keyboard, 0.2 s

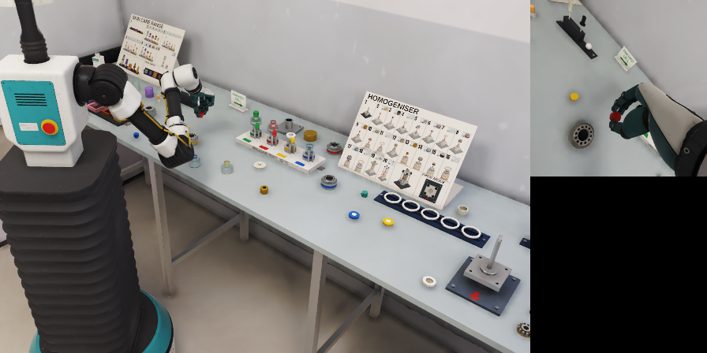R -241 892 1822, -1 100 0, 44 0 90, 16, tips 15 30 125, 24 60 126, 6 61 126, -10 41 62, -21 40 56. Base. Camera 1017, 1 55 84, 100 -2 0

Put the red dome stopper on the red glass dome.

> d50 r12 s9 e8 l1 x15
